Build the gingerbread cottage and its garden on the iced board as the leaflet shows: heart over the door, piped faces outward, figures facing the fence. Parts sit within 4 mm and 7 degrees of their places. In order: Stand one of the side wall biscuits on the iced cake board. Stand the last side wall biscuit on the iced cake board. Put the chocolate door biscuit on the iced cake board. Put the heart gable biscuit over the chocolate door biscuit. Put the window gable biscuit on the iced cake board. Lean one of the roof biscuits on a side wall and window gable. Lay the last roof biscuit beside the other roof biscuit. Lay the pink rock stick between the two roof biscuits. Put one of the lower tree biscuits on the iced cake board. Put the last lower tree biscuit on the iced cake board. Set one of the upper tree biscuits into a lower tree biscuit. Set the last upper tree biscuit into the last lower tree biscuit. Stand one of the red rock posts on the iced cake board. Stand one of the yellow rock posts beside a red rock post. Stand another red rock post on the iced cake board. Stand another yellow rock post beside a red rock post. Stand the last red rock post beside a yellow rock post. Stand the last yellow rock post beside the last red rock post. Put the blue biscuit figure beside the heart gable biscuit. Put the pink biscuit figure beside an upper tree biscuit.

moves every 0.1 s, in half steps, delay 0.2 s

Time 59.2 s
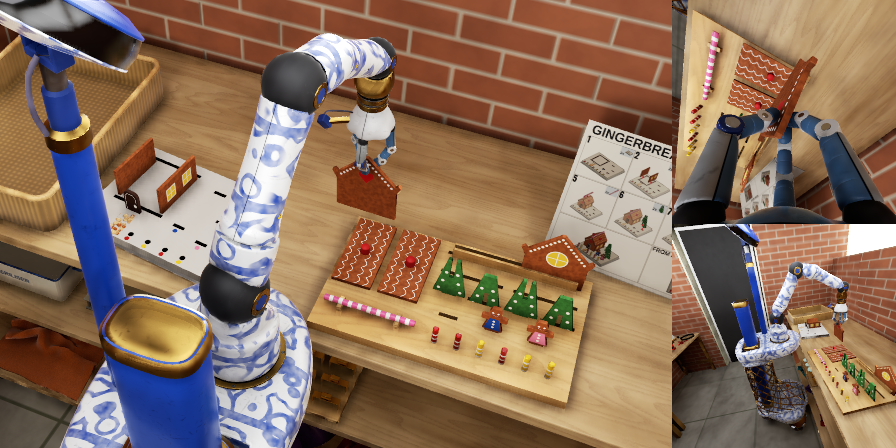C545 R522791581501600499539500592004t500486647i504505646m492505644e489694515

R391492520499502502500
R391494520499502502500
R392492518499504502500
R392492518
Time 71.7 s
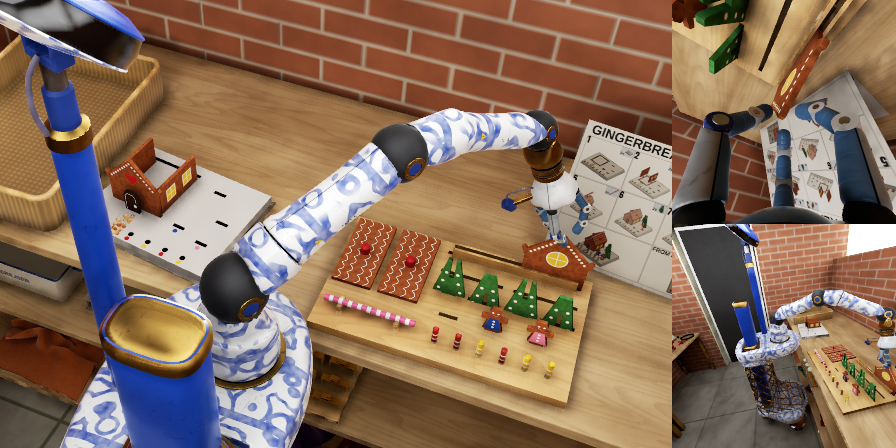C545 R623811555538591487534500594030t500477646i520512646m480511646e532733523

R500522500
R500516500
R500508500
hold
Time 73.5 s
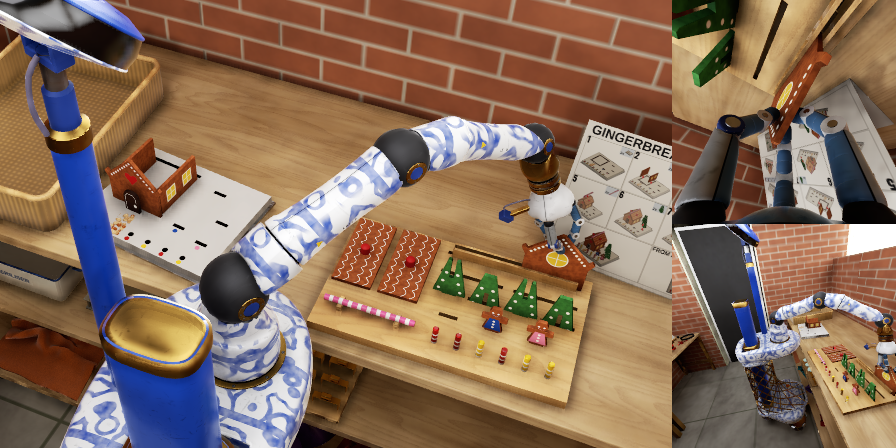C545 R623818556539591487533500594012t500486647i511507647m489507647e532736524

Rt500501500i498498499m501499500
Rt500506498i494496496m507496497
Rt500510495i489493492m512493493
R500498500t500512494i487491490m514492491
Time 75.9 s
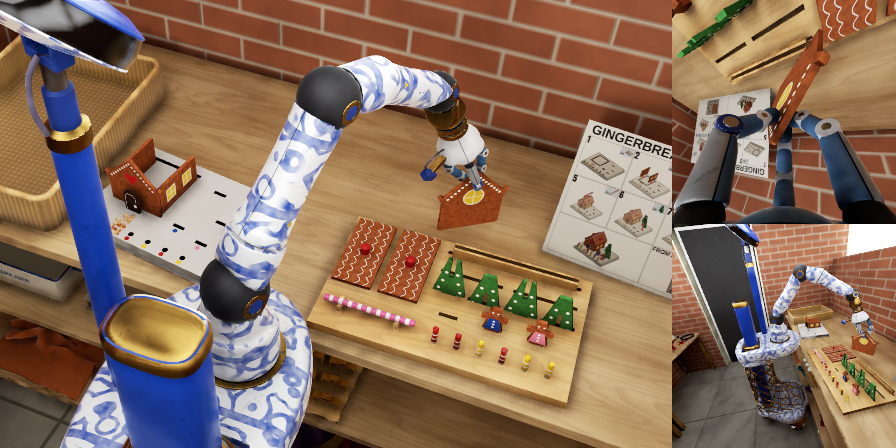C545 R575792574540591510473501596004t500486646i505505645m493505645e502698513

R422496527499464502500i490491493
R423494528499462502500
R423494528500462500500
R423494528500462500500
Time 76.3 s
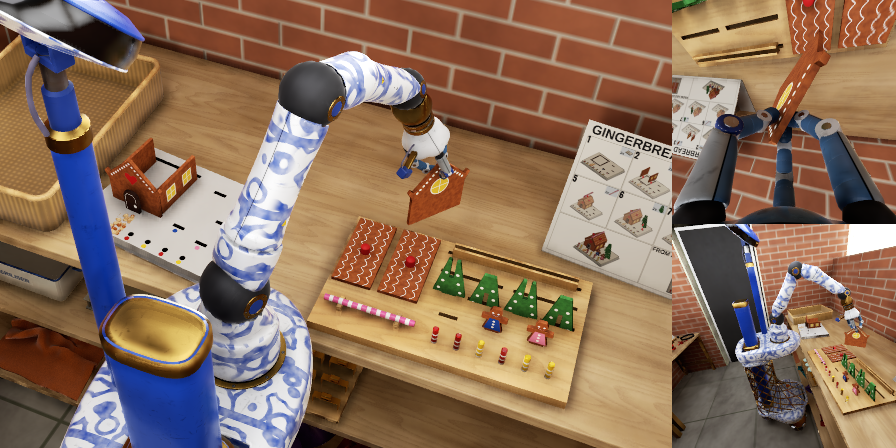C545 R558792580536591520448502585004t500486646i505505645m493505645e496694509

R420496528499462502500
R422496529500462503500
R423494528502462501500
R423494528500464500500
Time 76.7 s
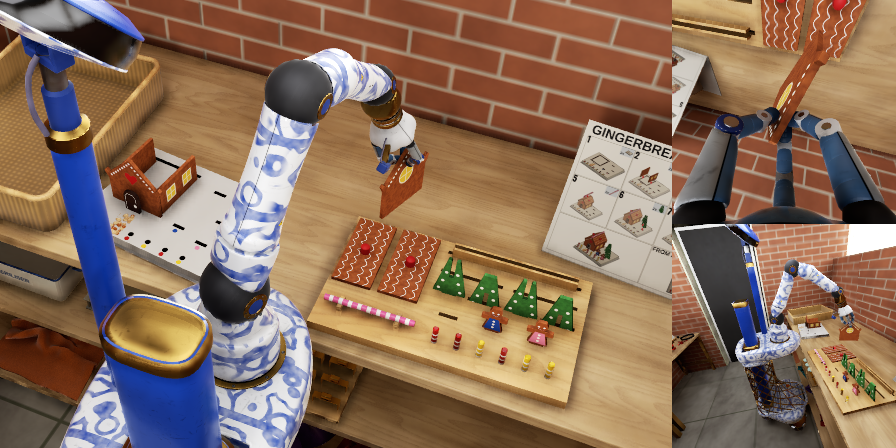C545 R541790587529591529426503567004t500486646i505505646m493505645e491692506

R423494528500464500500
R422496529499462502500
R423496528499462502500
R423494528500462500500e507504501
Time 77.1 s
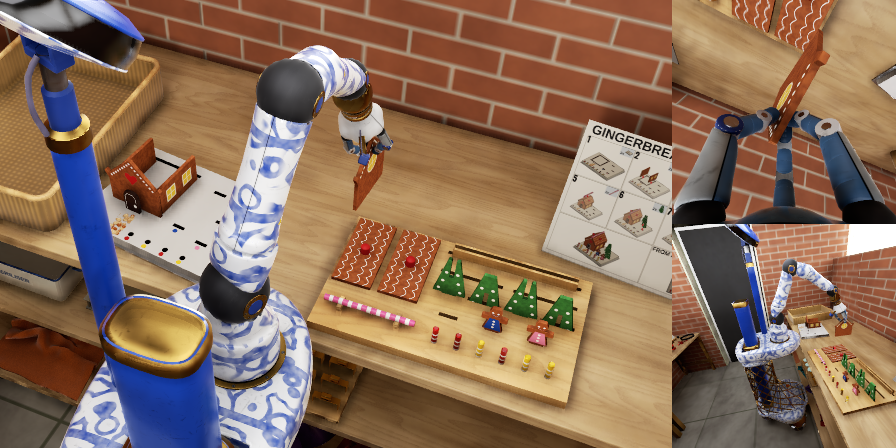C545 R524789594520591536410503544004t500486646i505505646m493505645e489690505

R422494529502462501500e510504503
R425494529502462501500i488492492
R425496529500462500500
R422496529500462500500
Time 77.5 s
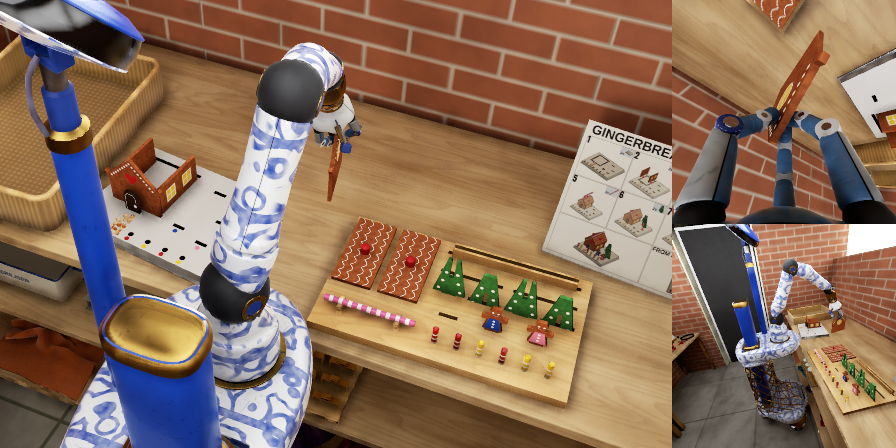C545 R506789600510591540401503516004t500486646i505505646m493505645e489691506

R422494529502462501500
R425494529502462501500
R425496529500464500500
R422494529500464500500
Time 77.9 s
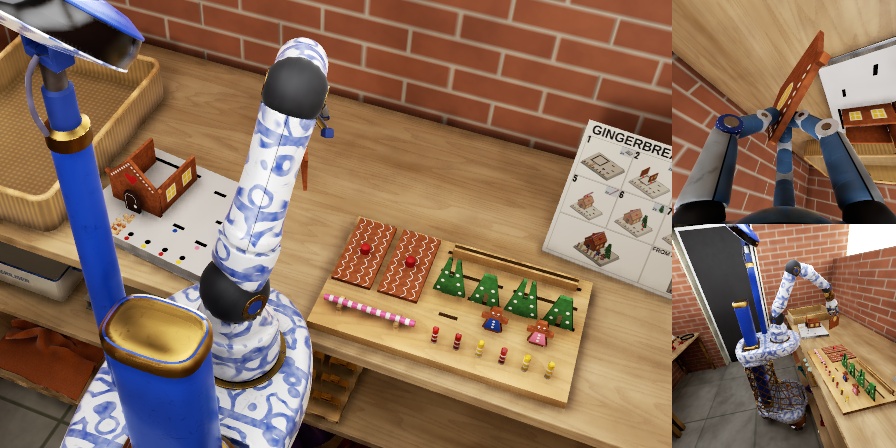C545 R489788607499591541401504488004t500486646i505505646m493505645e491692509

R422494529500462500500
R424494531502462501500
R424494531502462501500
R424494531502462501500
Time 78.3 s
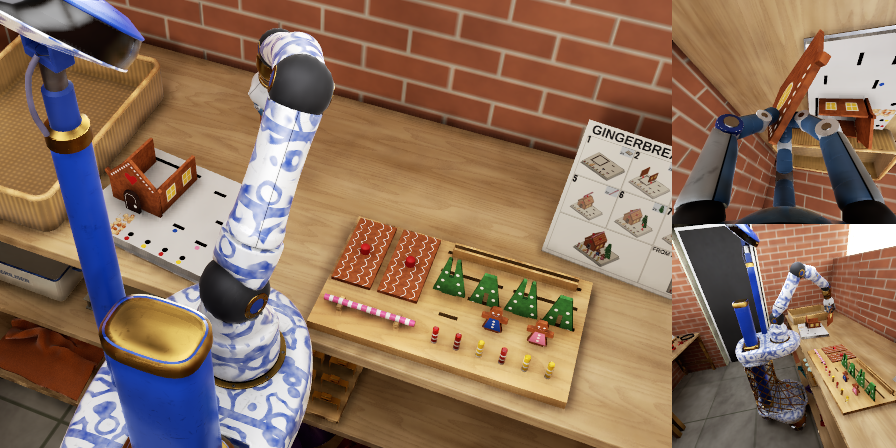C545 R472787613488592538408504461004t500486646i505505646m493505645e493696516

R425494529502464501500
R422496529502464501500
R418496531503462500500
R414498533503464500500
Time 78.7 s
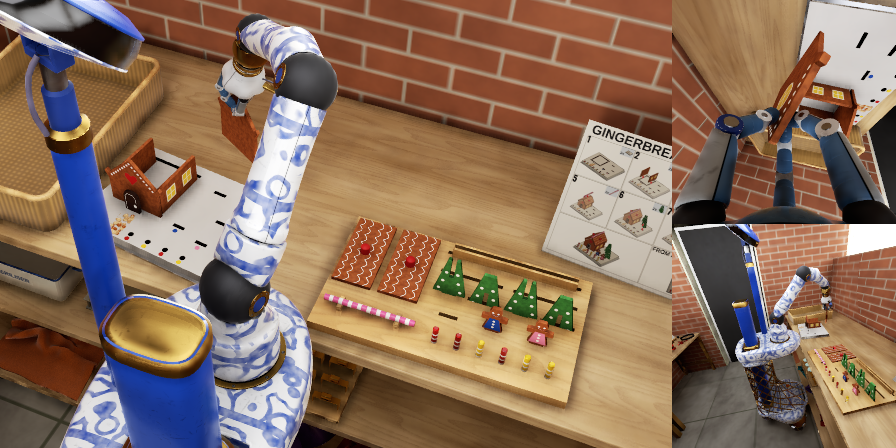C545 R455786620477591534423504437004t500486646i505505646m493505645e494702526

R407502535500466500500
R403506537500472500500
R410514535502480501500
R422522529502488501500
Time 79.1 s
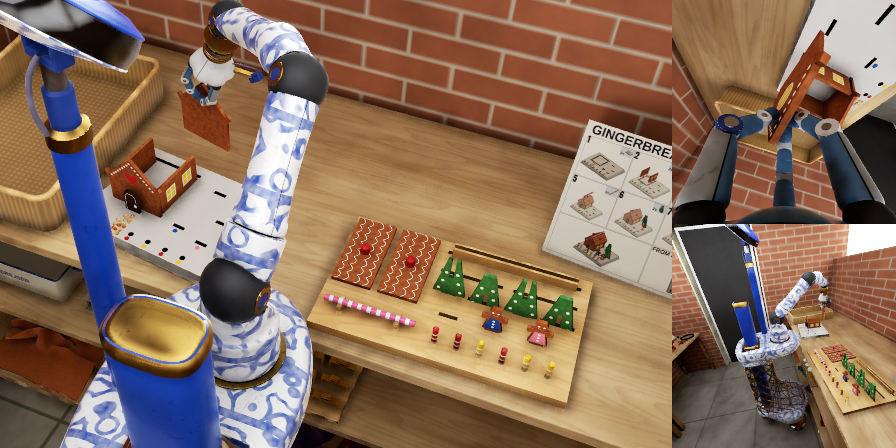C545 R436786627470592526443505418004t500486646i505505646m493505645e489712539

R450530521i489491492
R474534510
R492520504
hold
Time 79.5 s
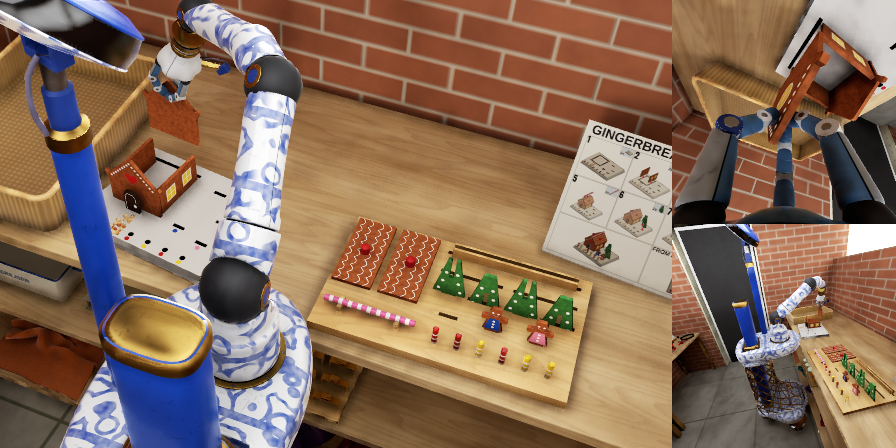C545 R419791634467592523452504412004t500486646i505505646m493505645e479721549

R500500500502500501500
hold
hold
R504502498500502500500
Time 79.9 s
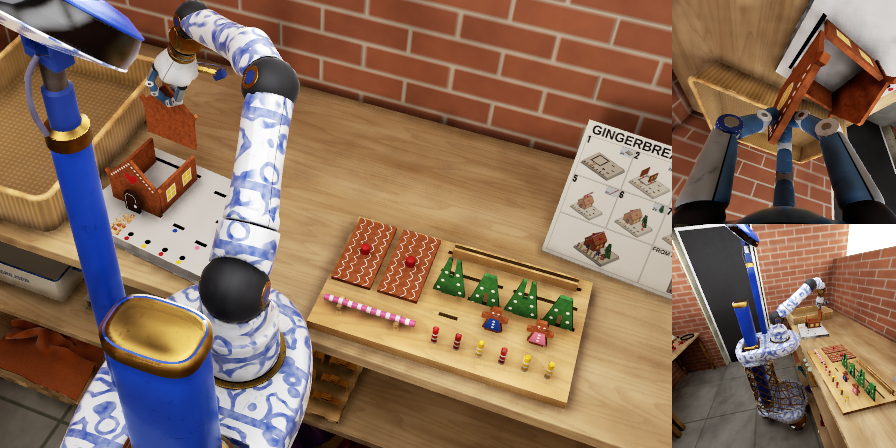C545 R418794634467591524452505412004t500486646i505505646m493505645e479722550

R507508495498504499500
R505514497
R501520498
R500528500
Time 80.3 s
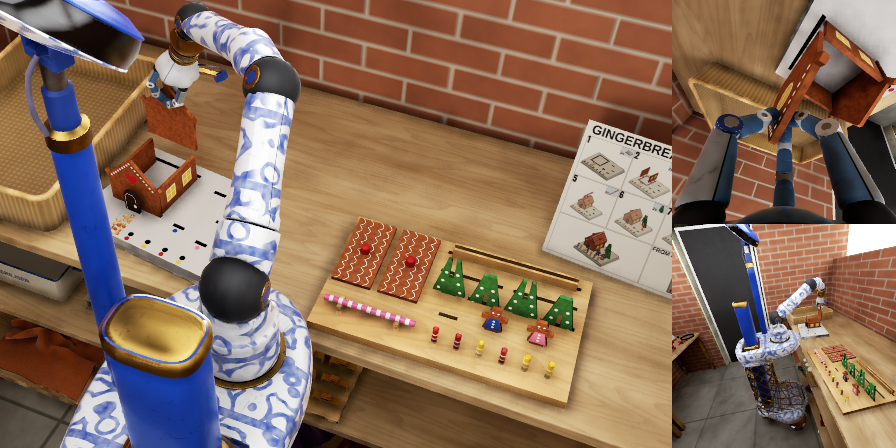C545 R419795634467591524451505413004t500486646i505505646m493505645e479722550

R500532500
R500536500
R500536500
R501536498
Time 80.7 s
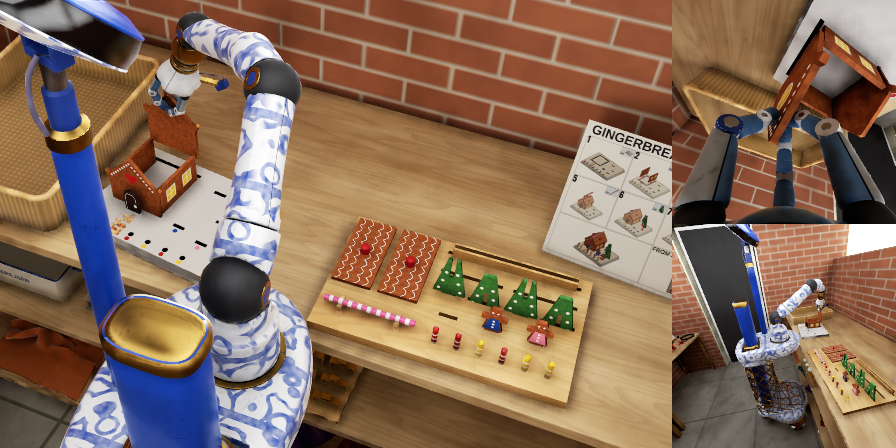C545 R419801634467592523450504413004t500486646i505505646m493505645e479724551

R501534498
R500526500
R500520500
hold
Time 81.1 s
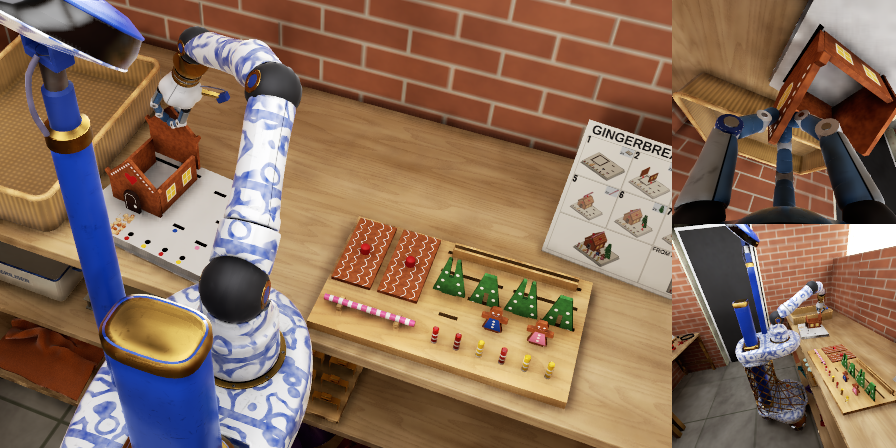C545 R419809634467592523450505413004t500486646i505505646m493505645e480727553

R501502498
hold
hold
R500500500501502498500
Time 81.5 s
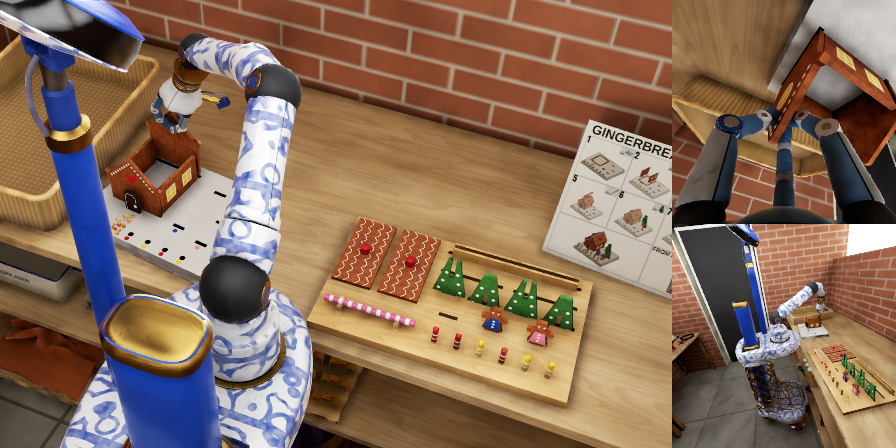C545 R419811634467592523451505413004t500486646i505505646m493505645e480728554

R501504498503502497500
R501506498
R500506500
R500508500
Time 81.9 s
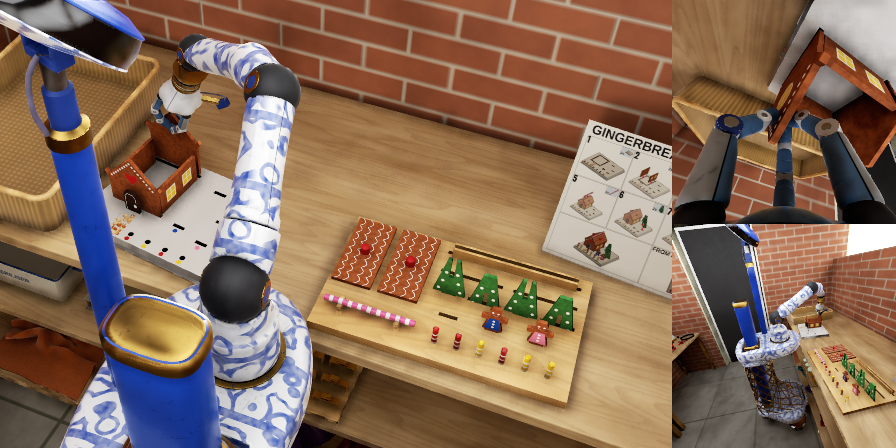C545 R419812634469592525450506414004t500486646i505505646m493505645e479727553

R500510497
R500510497
R500508500
R500504500
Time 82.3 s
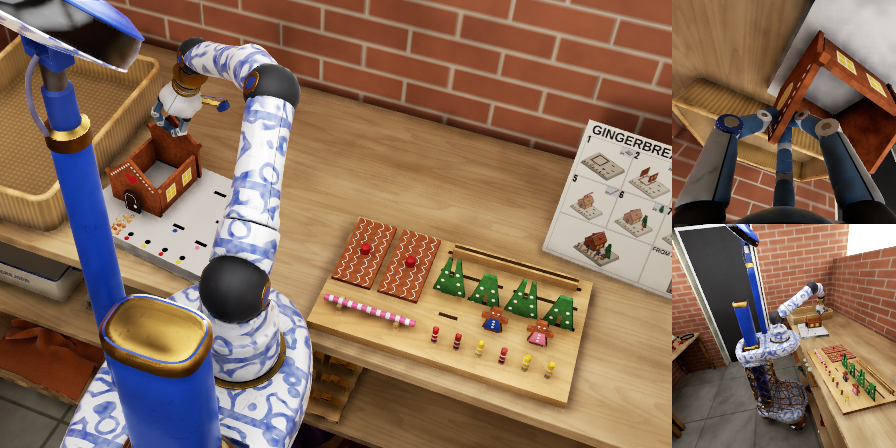C545 R419814634469592525450506414004t500486646i505505646m493505645e479728554

hold
hold
hold
R502504501
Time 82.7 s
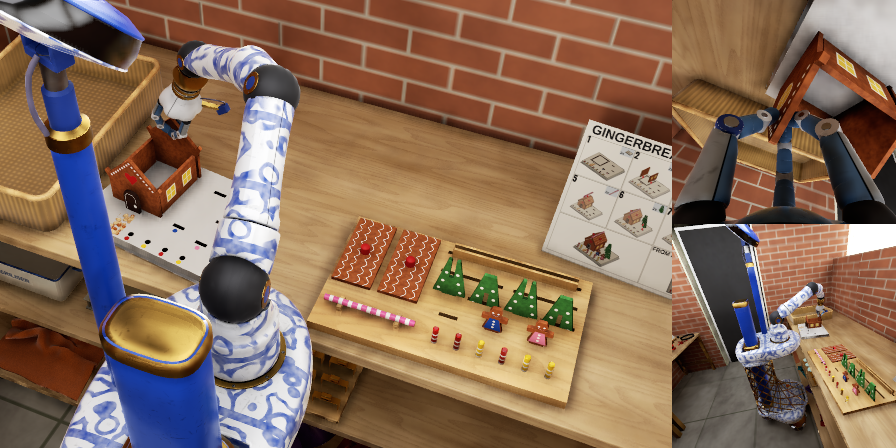C545 R419815634469592525450506414004t500486646i505505646m493505645e479728554

R502510501
R500514500
R498512499t500508496i492492494m507495495
R498506499t500503499i497497498m503498499
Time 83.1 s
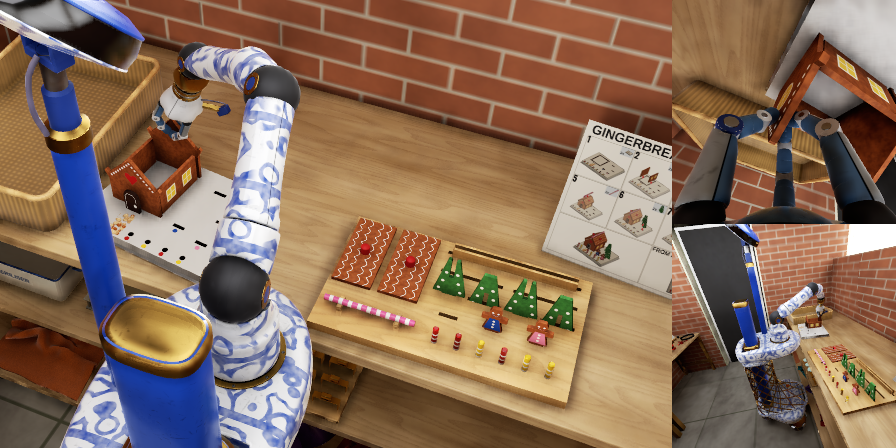C545 R419817634469592525450506414004t500486646i505505646m493505645e479729554

R501502498t500499500i501500500m499500500
Rt500499500i501501500m499501500
Rt500499500i502501500m498501500
R500500500t500498500i502501500m498501500
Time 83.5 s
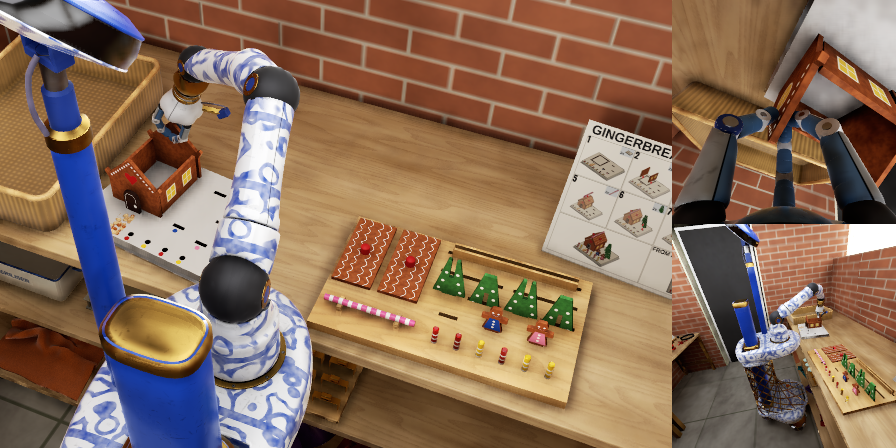C545 R419818634469592525450506414007t500484647i506505646m492505645e479730555

Rt500495499i507504500m495503500
Rt500494499i511505500m493503501
Rt500497500
Rt500501500m495502501
R500498500i503500501
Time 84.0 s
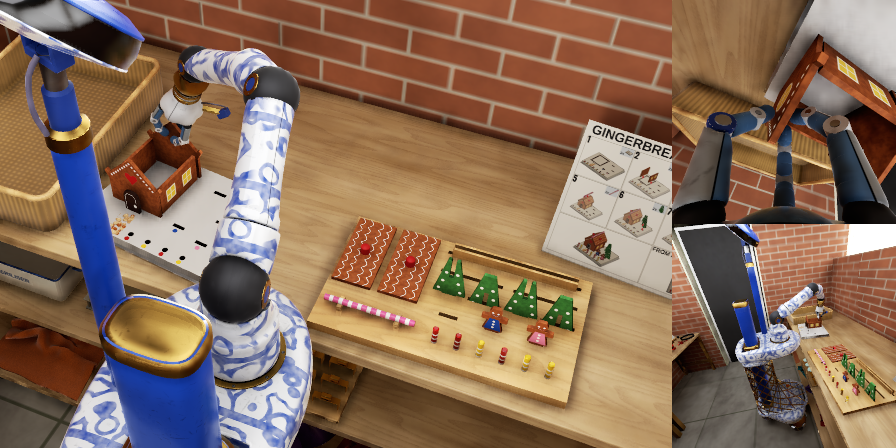C545 R419818634469592525450506414020t500478646i513509646m486508645e479730555

R500490500t500501500m498501501
R500480500
R500472500
R500462500
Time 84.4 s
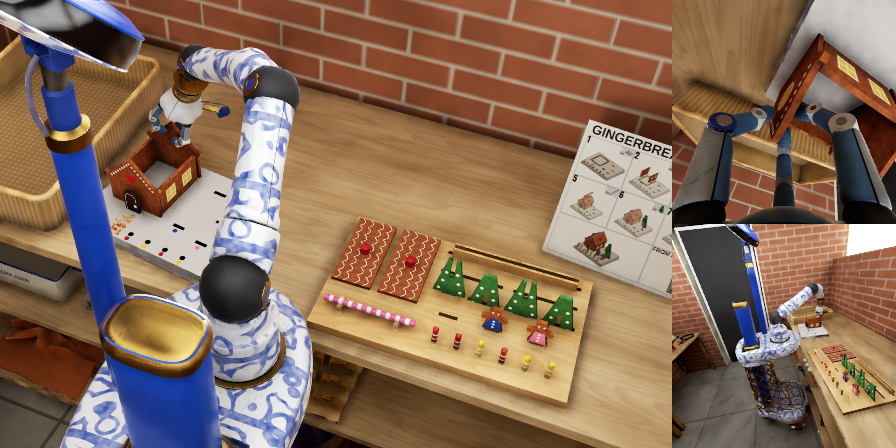C545 R419817634469592525450506414025t500480646i518510647m483510646e479729555

R501448498
R508440496t500497500i502502500m497502500
R536446481498502499500t500494500i504503500m495503500
R566460463498506499500t500495500i504503500
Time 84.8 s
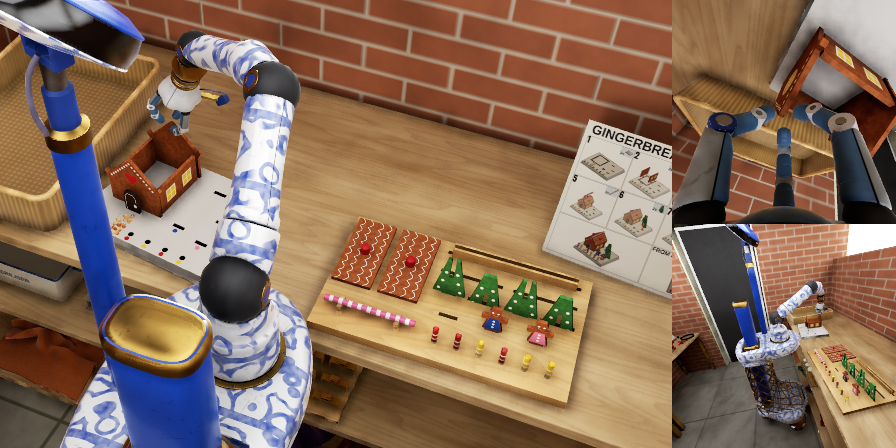C545 R419807634469592525450506414025t500479646i518510647m482510647e479726552

R586478451497510497500
R594496448494514495500
R596510449492518494500
R596516449492520494500
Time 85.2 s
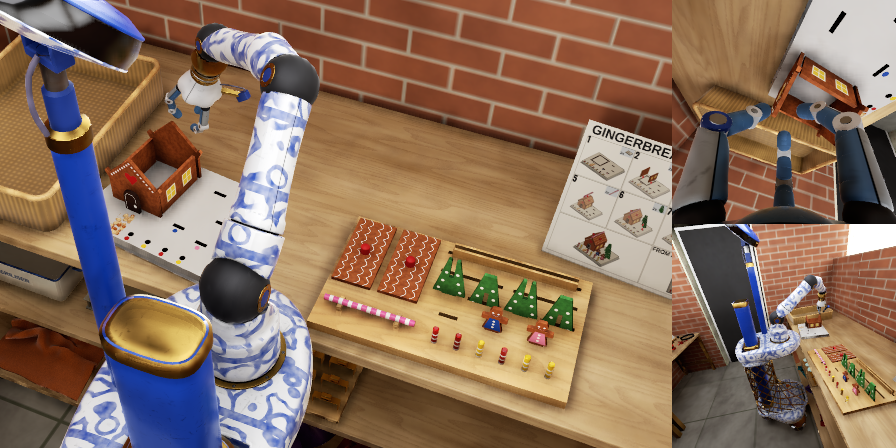C545 R434800625472592526445506417035t500474646i522513647m478513647e487716544

R595518446491520492500
R595518446491520492500
R594520448491520492500
R593520449489520494500
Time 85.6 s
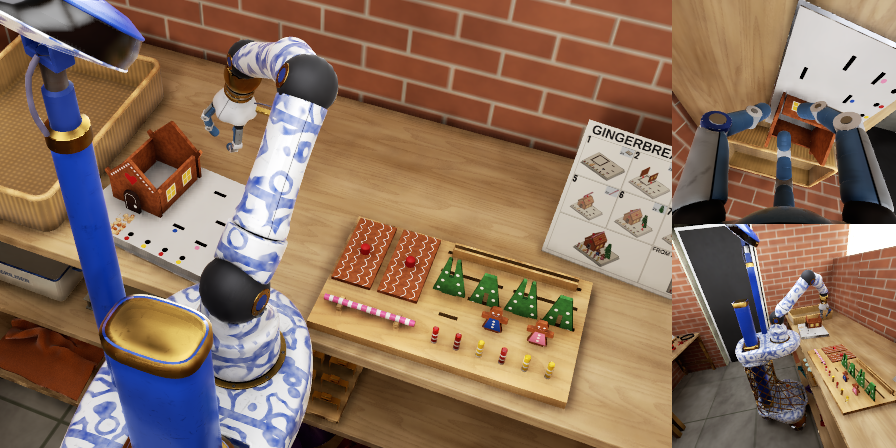C545 R455804614480595524433505426036t500474646i522513647m477513647e494708533

R593520449489522494500
R593518449491522495500
R593518449491520495500
R594518448489520494500
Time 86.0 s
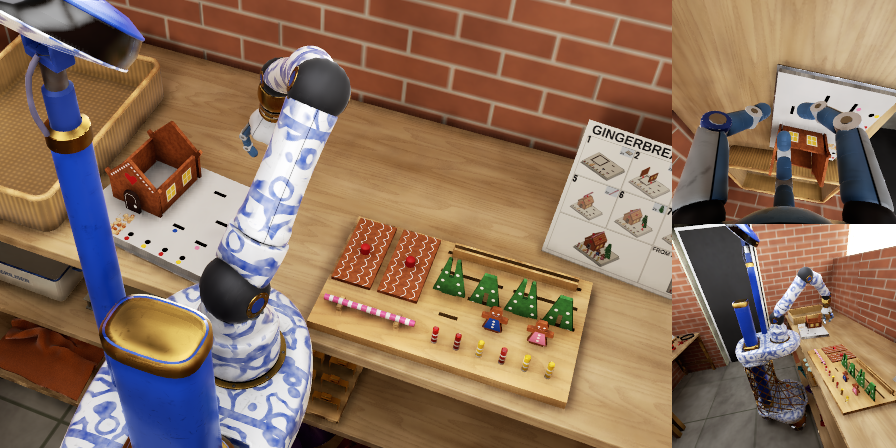C545 R475808602487597521422504437036t500474646i522513647m477513647e499703524

R593520449489520494500
R593520449491520495500
R593518449491520495500
R596518449490522497500
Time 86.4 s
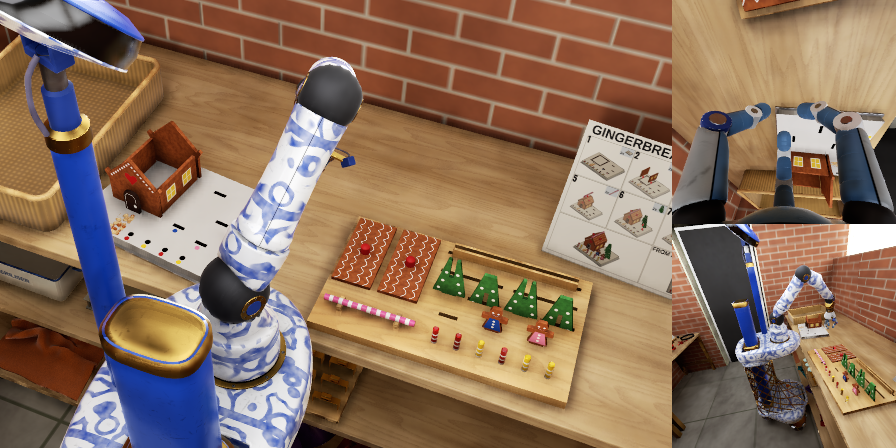C545 R496812591493598516414502449036t500474646i522513647m477513647e503701517

R592518451490520497500
R594520450490520497500
R593522452490520497500
R592524451490520497500
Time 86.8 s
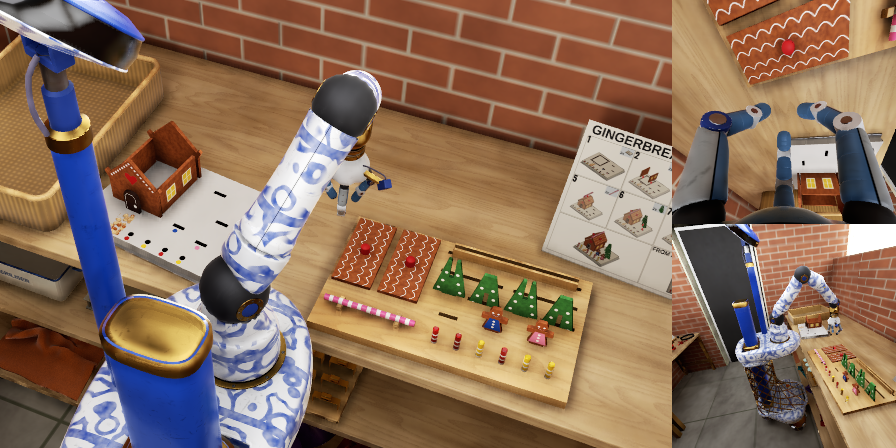C545 R516816579497599510407501463036t500474646i522513647m477513647e508702512

R593528449491520498500
R590532452491518498500
R578538458494512498500
R565542465497508497500
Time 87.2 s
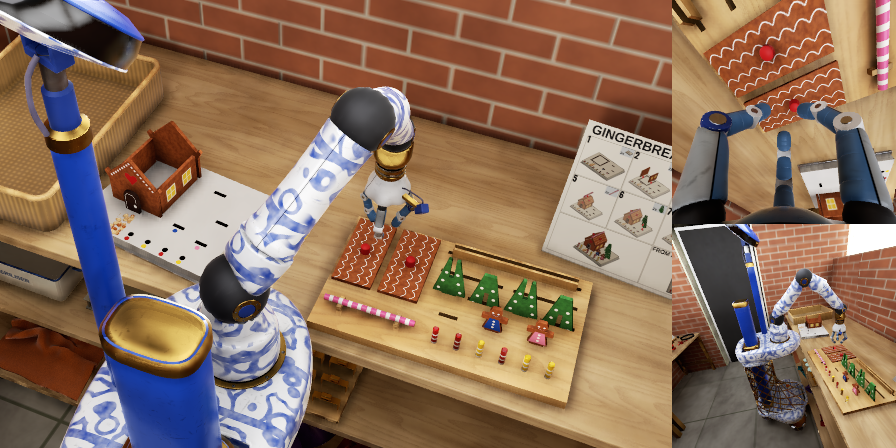C545 R537822568499600503403500478036t500474646i522513647m477513647e515705509

R543540476498504499500
R523536488
R508522496
hold
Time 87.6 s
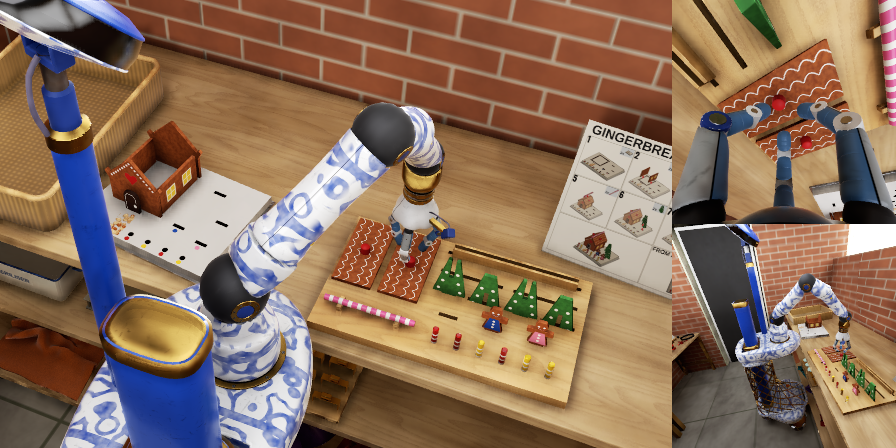C545 R549831561499600501401499483036t500474646i522513647m477513647e523711508

hold
hold
R501504506
R502510510500502500500
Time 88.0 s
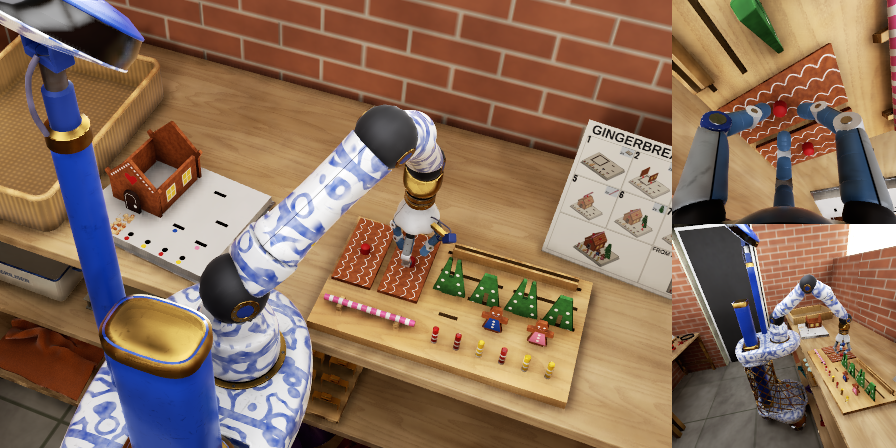C545 R550833561500600501402500483036t500474646i522513647m477513647e524713509

R502516507
R499520502
R500520500
R500522500
